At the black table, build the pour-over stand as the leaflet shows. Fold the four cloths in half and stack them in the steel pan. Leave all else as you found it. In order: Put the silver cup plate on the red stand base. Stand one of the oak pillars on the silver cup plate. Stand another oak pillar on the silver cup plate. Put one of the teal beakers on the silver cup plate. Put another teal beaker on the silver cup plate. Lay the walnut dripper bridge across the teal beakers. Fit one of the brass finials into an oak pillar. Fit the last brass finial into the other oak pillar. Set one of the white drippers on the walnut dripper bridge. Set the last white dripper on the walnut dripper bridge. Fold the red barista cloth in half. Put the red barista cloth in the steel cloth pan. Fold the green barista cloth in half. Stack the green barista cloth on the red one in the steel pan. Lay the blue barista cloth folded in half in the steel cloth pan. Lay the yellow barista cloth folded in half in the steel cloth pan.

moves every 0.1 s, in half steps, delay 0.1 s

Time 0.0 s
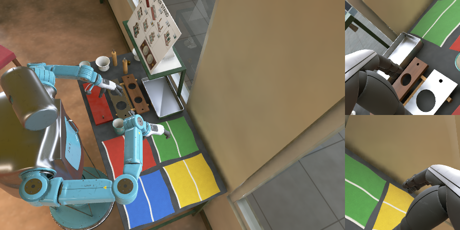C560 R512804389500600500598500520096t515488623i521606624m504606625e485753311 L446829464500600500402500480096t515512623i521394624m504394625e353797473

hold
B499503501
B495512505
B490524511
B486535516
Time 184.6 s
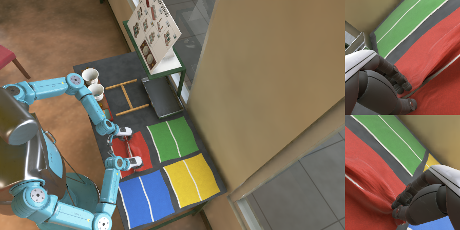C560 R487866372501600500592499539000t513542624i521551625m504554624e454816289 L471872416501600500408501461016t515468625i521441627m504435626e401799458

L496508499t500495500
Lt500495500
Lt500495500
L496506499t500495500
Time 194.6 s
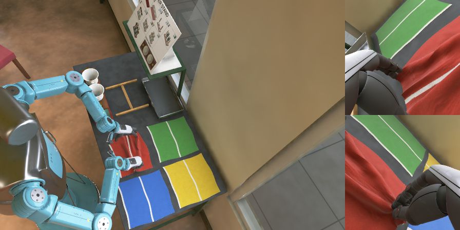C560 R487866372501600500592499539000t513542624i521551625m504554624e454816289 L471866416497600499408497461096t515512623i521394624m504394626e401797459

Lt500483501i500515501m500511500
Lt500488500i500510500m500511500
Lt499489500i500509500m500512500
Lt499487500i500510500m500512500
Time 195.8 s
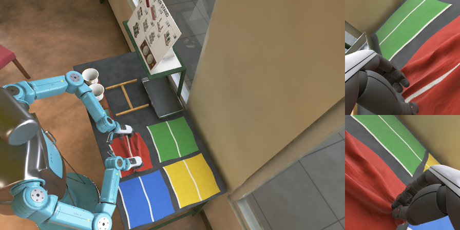C560 R487866372501600500592499539000t513542624i521551625m504554624e454816289 L471866416497600499408497461027t515474624i521434625m504431625e401797459

Lt500493499i500505499m500503500
Lt499503501i500497501m500500501
hold
Lt500503501
Li500499500
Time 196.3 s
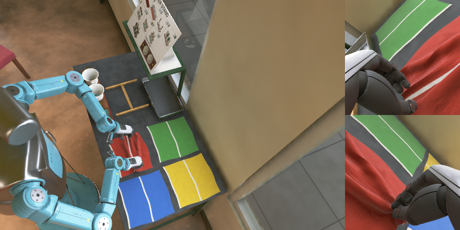C560 R487866372501600500592499539000t513542624i521551625m504554624e454816289 L471866416497600499408497461025t515473624i521434625m504432626e401797459

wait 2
L500504500
L500508500
L502512499
L503516501
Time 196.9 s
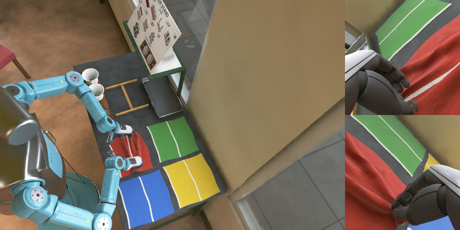C560 R487866372501600500592499539000t513542624i521551625m504554624e454816289 L471866416497600499408497461026t515474625i521433625m504432626e401797459

L503518501
L503518501
L503514501
L503510501
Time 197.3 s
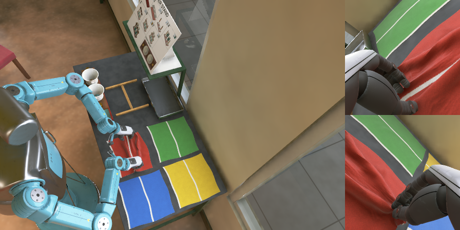C560 R487866372501600500592499539000t513542624i521551625m504554624e454816289 L472870416497600499408497461026t515474625i521433625m504432626e401799458

hold
hold
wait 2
L498502501
L498504501
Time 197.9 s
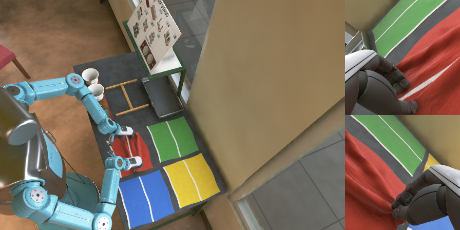C560 R487866372501600500592499539000t513542624i521551625m504554624e454816289 L472871416497600499408497461026t515474625i521433625m504432626e401800457

L500504500
L500504500
L500506500
hold
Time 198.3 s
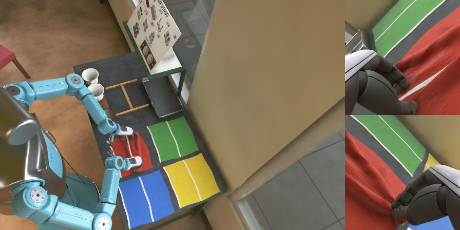C560 R487866372501600500592499539000t513542624i521551625m504554624e454816289 L472872416497600499408497461026t515473625i521433625m504432626e401800457

Lm500500499
Lt500499500i500501500m500501500
L500506500t500494500i500505500m500505500
hold
L497506499i500505500m500505500
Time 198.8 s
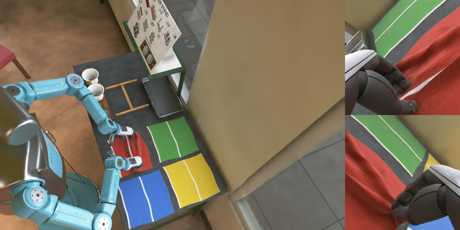C560 R487866372501600500592499539000t513542624i521551625m504554624e454816289 L472872416497600499408497461021t515471625i521435626m504435625e401800457

Lt500495500i500506500m500505500
Lt500495500i500507500m500505500
L495506497t500495500i500502499m500505500
Lt500495500m500505500
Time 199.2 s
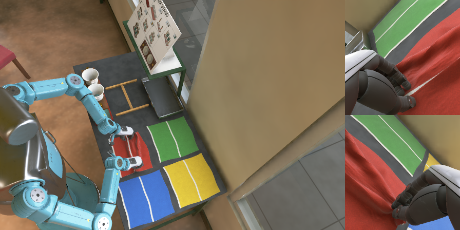C560 R487866372501600500592499539000t513542624i521551625m504554624e455816289 L472872417498600499408498461011t515465625i521437627m504441626e401800457

Lt500495500m500505500
Lt500495500m500506500
Lt500494500m500506500
Lt500493500m500506500
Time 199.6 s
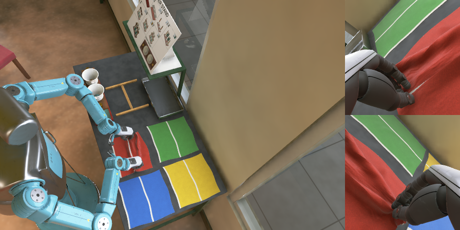C560 R487866372501600500592499539000t513542624i521551625m504554624e454816289 L472872416498600499408497461003t515460625i521436626m504447626e401800457

hold
Lt500496498i500502499m500503498
Lt500492497i500507499m500506497
Lt500493497
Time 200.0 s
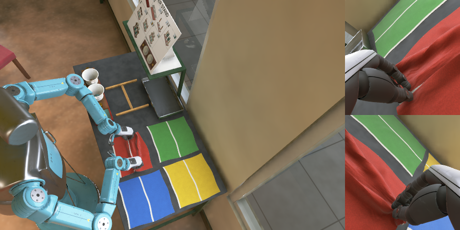C560 R487866372501600500592499539000t513542624i521551625m504554624e454816289 L472872416497600499408497461000t515455625i521439625m504449626e401800457

hold
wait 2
L498502501
L498496501500500500500
L500488500
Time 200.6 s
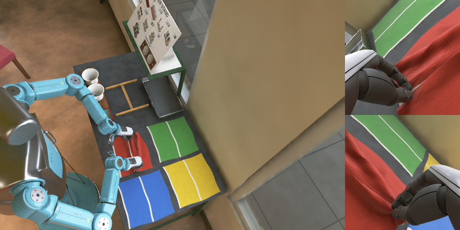C560 R487866372501600500592499539000t513542624i521551625m504554624e454816289 L472872416497600499408497461000t515453624i521442625m503451625e401800457

L503482501
L503480501501500497500
L503480501
L502484499m501503499
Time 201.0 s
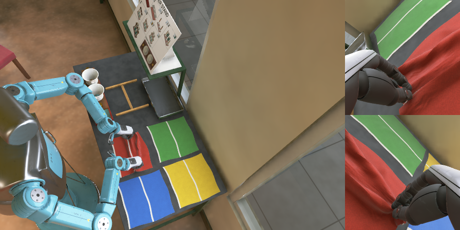C560 R487866372501600500592499539000t513542624i521551625m504554624e454816289 L472869416498600499408498461000t515453624i521442625m503451625e401799458

L502490499
hold
Lt500497498m500501498
hold
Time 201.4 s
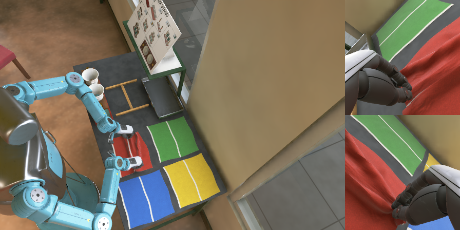C560 R487866372501600500592499539000t513542624i521551625m504554624e454816289 L472867416498600500408498461000t516453624i521442625m504451626e401798458

Lm500501499
Lt500499500i500501500m501500500
Lt500502500i500498500m500497500
Lt499515502i500489501m500486502
Lt500524502i500480501m500475502
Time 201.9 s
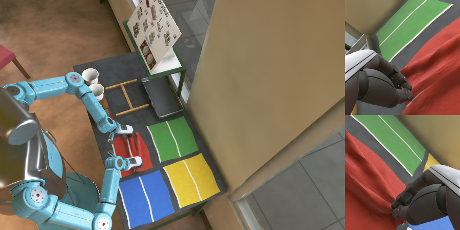C560 R487866372501600500592499539000t513542624i521551625m504554624e454816289 L472867416498600500408498461000t516455624i521441625m504449625e401798458

Lt499531500i500479500m500474500
Lm500482498
Lm500491499
hold
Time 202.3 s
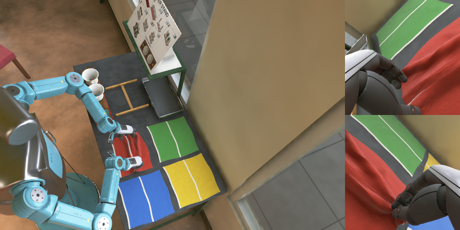C560 R487866372501600500592499539000t513542624i521551625m504554624e454816289 L472867416498600500408498461052t515486624i521419625m504420625e401798458

hold
hold
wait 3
L497518497
L496532495
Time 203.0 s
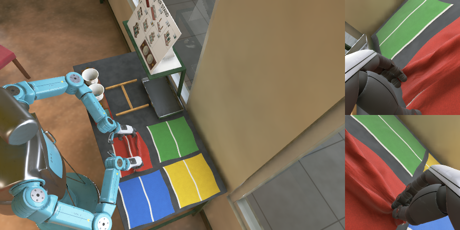C560 R487866372501600500592499539000t513542624i521551625m504554624e454816289 L472867416498600500408498461054t515488624i521418625m504419626e401798458

L496526495
hold
hold
hold
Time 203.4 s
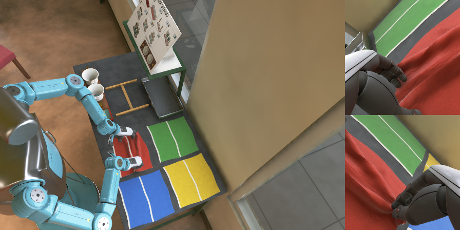C560 R487866372501600500592499539000t513542624i521551625m504554624e455816289 L472871416498600500408498461054t515488624i521418625m504419626e401801457

L500502500
L500506500
L500508500
L500508500
L498508501m500499500
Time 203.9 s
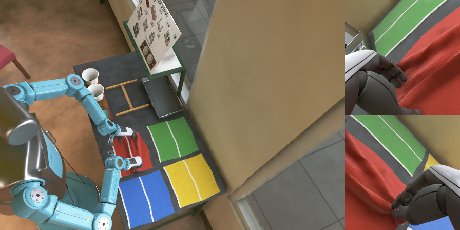C560 R487866372501600500592499539000t513542624i521551625m504554624e454816289 L472872416499600500408499461054t515488624i521418625m504420625e401801457

L498508501
L498508501499500503500
hold
Lt500494500i500505500m500504500
hold
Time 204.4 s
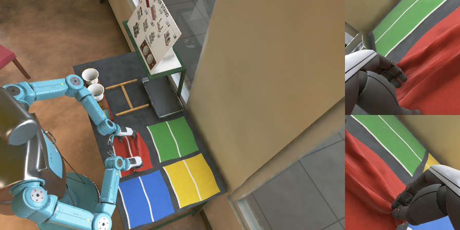C560 R487866372501600500592499539000t513542624i521551625m504554624e454816289 L472872416499600500408499461054t515488624i521419625m504420625e400801457

L497508499i500505500m500504500
Lt500496500i500505500m500504500
Lt500497500i500505500m500504500
Lt500497500m500504500
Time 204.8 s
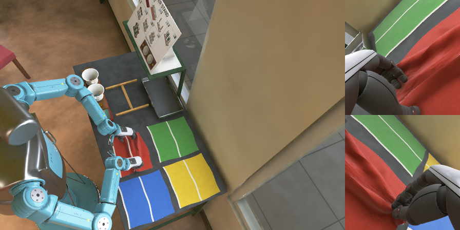C560 R487866372501600500592499539000t513542624i521551625m504554624e455816289 L472872416499600500408499461045t515482624i521421625m504423625e401801457

Lt500497500i500501500m500504500
L495510497t500497500m500504500
Lt500497500m500504500
Lt500497500i500501500m500504500
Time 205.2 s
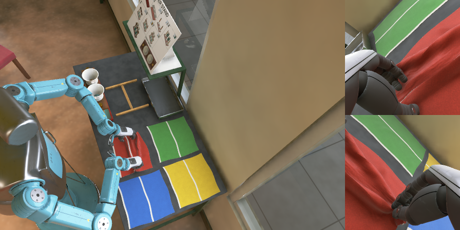C560 R487866372501600500592499539000t513542624i521551625m504554624e454816289 L472872416499600500408499461039t515478624i521421625m504427625e401801457

Lt500497500m500505500
Lt500497500m500500501
L493508498t500497500
Lt500497500
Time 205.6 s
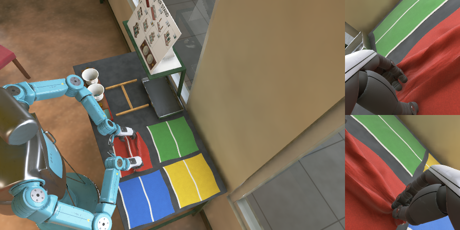C560 R487866372501600500592499539000t513542624i521551625m504554624e454816289 L472872416499600500408499461036t515475624i521421625m504427625e401801457

Lt500497500
L496510499m500501500
Lt500497500
hold
Lt500498500
Lt500498500
Lt499498500
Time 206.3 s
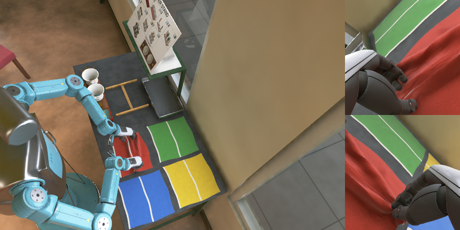C560 R487866372501600500592499539000t513542624i521551625m504554624e454816289 L472872416499600500408499461030t515469624i521421625m504426625e401801457

L496508499
Lt500498500
Lt500498500
L496510499t500498500
Lt500498500
Lt500498500
L496508499t500498500
Lt500497500
hold
L496510499t500497500
Lt500497500
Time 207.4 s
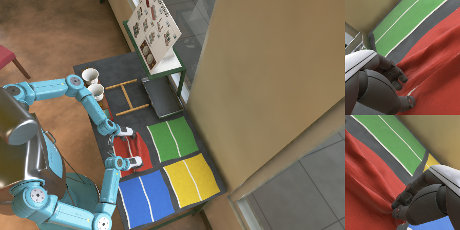C560 R487866372501600500592499539000t513542624i521551625m504554624e454816289 L472872416499600500408499461026t515464624i521421625m504426625e401801457

L496508499t500497500
Lt500496500
Lt500496500m500501500
Lt500495500
Lt500493499
Lt500492499m500501500
Lt500494498i500502500
